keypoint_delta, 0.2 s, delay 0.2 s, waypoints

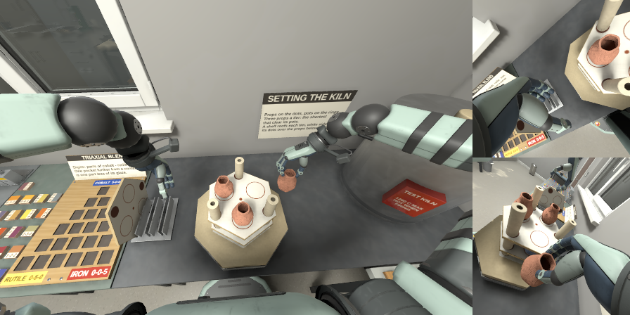R 178 429 305, -4 97 -26, -98 1 19, 32, tips 13 16 105, 18 61 106, 4 61 106, -11 54 102. L -189 386 221, 22 82 -53, 23 -57 -79, 59, tips 12 -3 105, 17 -75 106, 3 -75 105, -11 -75 102. Base. Head -4 49. Camera 698, 0 75 66, 100 0 0

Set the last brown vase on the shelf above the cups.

R410470489486500505514500499t501516497i499491498m500493498r500501500 L421509488539535557457509531t500501500i500500500m500500500r500500500 B499499500
